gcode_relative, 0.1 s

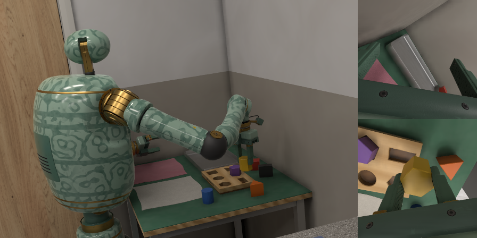R 493 -322 114, 2 -1 -100, 13 -99 1, 40. L 450 221 104, 99 -14 -5, -7 -70 71, 110. Base. Camera -539 -1502 656, 53 82 -22, 82 -56 -12

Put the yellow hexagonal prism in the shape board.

T1 G91 G1 X-14.9 Y13.3 Z-1.0 A0.2 B-0.3 C0.7 S0.8
